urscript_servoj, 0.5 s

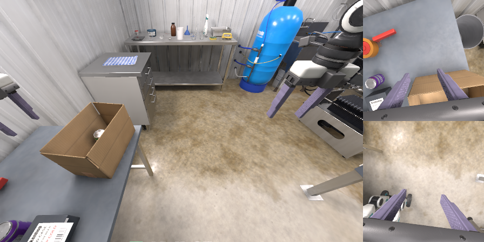R joints 87 59 -63 94 90 -114 34, 460 -359 1083, 0 0 -100, 0 -100 0, 90. L joints 85 72 -68 73 76 -105 80, 453 583 1038, 1 12 -99, 99 -14 -1, 72. Torso joints 393. Base. Head 0 46. Camera 151 0 1364, 70 0 -72, 0 -100 0
servoj([1.5188, 1.0339, -1.1001, 1.6413, 1.5777, -1.9956, 0.6021]) # right
rq_move(76) # right
servoj([1.4805, 1.2592, -1.1854, 1.2734, 1.3318, -1.8392, 1.3920]) # left
rq_move(112) # left
set_torso([0.393])
set_base([0.000, 0.000, 0.0000])
set_head([-0.0011, 0.7977])

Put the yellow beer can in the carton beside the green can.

servoj([1.5190, 1.0336, -1.1005, 1.6417, 1.5769, -1.9959, 0.6023]) # right
servoj([1.4236, 1.4948, -1.1583, 1.2247, 1.2541, -1.7632, 1.2328]) # left
